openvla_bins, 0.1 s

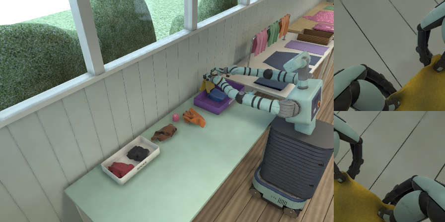R 415 -328 2252, -59 56 58, -68 -73 1, 5, tips 16 34 103, 18 52 105, 3 52 105. L 352 -283 2197, -20 27 94, 58 81 -11, 6, tips 14 -34 102, 17 -52 105, 4 -54 105. Base. Camera 1267, -5 -80 -59

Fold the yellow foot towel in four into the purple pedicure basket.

130 132 129 127 128 128 0 128 128 128 128 128 128 128 128 128 130 131 128 127 128 127 0 128 128 128 128 128 128 128 128 128 128 128 128
